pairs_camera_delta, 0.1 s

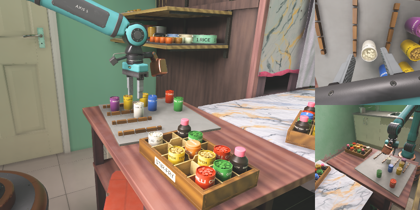R -89 -45 903, -2 95 30, -65 -24 72, 54. Camera 347, 2 -95 -31

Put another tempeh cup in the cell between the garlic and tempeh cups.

position x=-26 y=-20 z=+65 rotation rx=+0.2 ry=-4.4 rz=-0.9
